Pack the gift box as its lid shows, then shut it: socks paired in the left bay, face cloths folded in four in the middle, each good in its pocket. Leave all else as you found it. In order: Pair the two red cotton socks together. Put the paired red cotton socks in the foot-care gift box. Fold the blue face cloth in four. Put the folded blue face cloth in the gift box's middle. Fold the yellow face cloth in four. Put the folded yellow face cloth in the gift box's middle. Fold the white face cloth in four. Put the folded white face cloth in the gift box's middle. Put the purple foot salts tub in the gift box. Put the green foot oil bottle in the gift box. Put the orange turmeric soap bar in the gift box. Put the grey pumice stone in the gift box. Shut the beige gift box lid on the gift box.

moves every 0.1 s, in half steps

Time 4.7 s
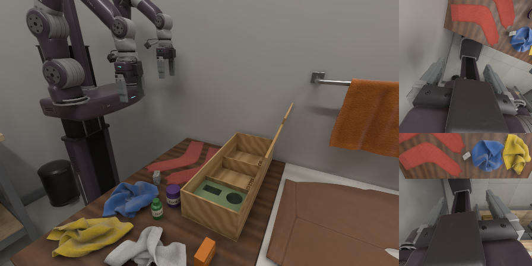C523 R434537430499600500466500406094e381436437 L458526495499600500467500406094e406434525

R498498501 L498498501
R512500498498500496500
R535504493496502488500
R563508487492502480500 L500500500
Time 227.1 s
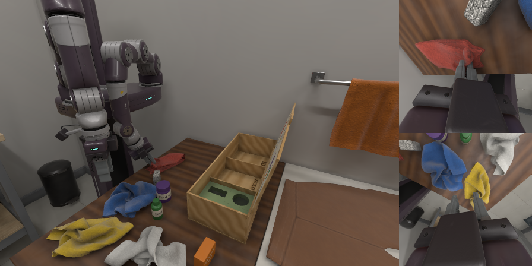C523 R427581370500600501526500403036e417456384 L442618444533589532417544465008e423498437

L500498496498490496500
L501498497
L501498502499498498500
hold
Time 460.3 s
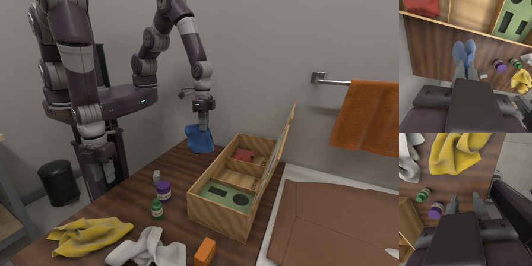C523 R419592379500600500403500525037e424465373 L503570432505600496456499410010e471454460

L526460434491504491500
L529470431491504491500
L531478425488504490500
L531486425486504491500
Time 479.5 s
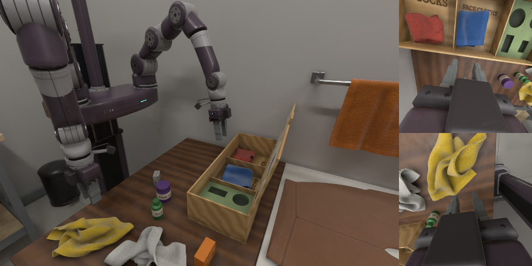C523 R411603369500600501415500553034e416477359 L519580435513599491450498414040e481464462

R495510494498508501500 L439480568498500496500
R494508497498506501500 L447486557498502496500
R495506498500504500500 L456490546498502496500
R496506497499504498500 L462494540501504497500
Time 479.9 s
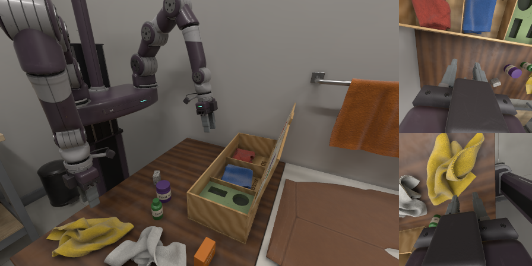C523 R410605368500600500418500557034e416479358 L508577447516598489449499414040e476456468

R496506497499504498500 L465492536500504496500
R496508497500504500500 L461494538499506494500
R496508497500504500500 L456496541497506495500
R496508497500506500500 L455498539497508495500
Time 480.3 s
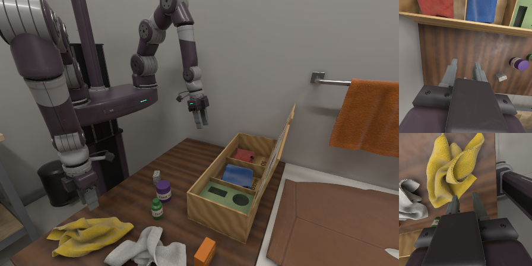C523 R410607367500600500419500559034e415481356 L501576453519597488446500416040e473452471

R495508498 L465498532499506494500
R497506499498504501500 L473498526500504496500
R497504499 L477498521500504496500
R497502499500502500500 L477498521500504496500
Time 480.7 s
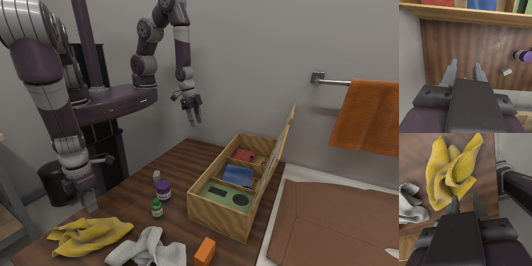C523 R409608366500600500421500562034e415483356 L494575460523596486442502418040e471451473

R497504499500502500500 L478498523500504496500
R497504499500502500500 L478500523500502496500
R496504500500504500500 L474500520498504496500
R497504499 L469498523498504496500
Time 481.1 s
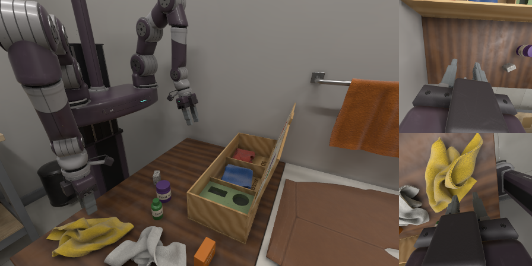C523 R409610366500600500423500563034e414484355 L489575464526595484440503420040e470451475

R497504499 L474498520500504496500
R498502501499502498500 L488498511
hold
R499498503500500500500
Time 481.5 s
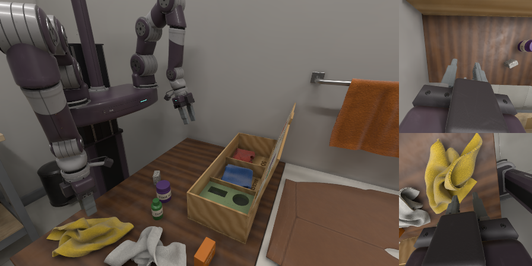C523 R408610365500600500424500564034e414485354 L486575466527595484439504421040e470451475

hold
hold
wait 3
L499500503
Le462506527
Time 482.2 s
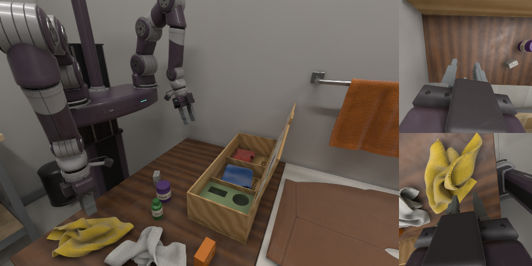C523 R408610365500600500423500564034e414485354 L486575466527595484439504421040e470451475

L499500503
hold
hold
R496506497
R492516493
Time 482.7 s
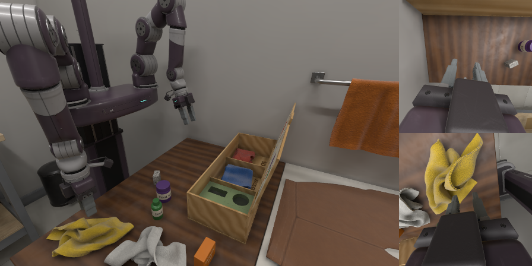C523 R408611365500600500423500564034e413485354 L486575466527595484439504421040e470451475

R485528490500498500500
R485534488
R486538491
R491538496498498501500
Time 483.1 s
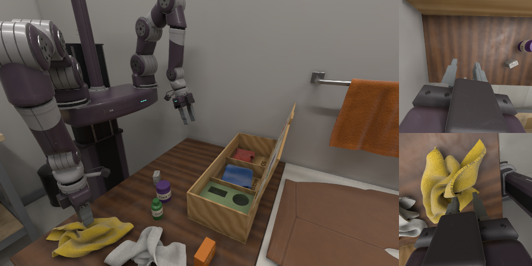C523 R405619362500600500423500563034e411492350 L486575466527595484439504421040e470451475

R495530498
R497520499
L499500503
hold
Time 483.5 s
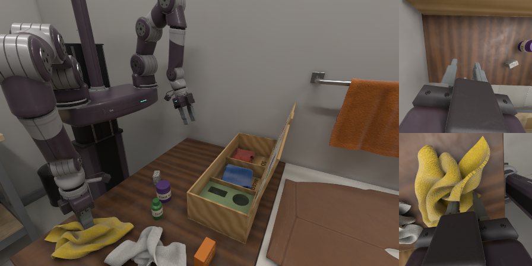C523 R405623362500600500422500563034e410498349 L486575466527595484439504421040e470451475

R499498503500500500497
hold
hold
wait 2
R498500501
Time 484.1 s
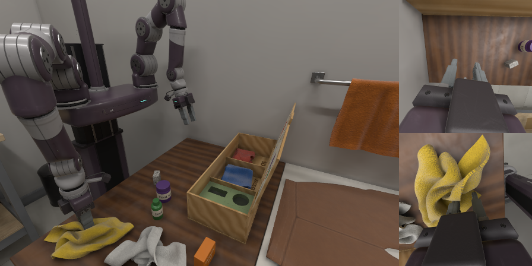C523 R405623362500600500422500563031e411498349 L486575466527595484439504421040e470451475

R500504500
R500508500
R499508503
R499508503
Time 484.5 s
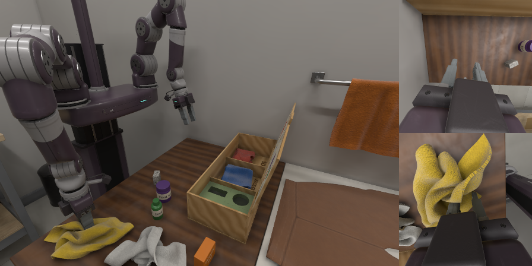C523 R405624362500600500422500563031e411499349 L486575466527595484439504421040e470451475

R498498501
hold
hold
hold
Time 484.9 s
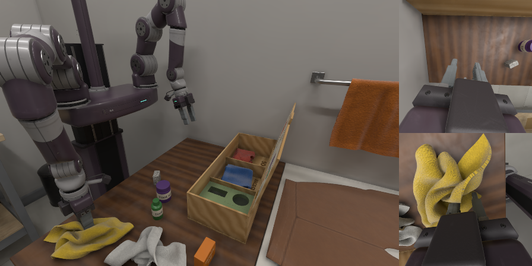C523 R405624362500600500422500563031e411499349 L486575466527595484439504421040e470451475

hold
hold
hold
R499500503
hold
R499502503
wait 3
R498502501500500500490
R498502501500500500490
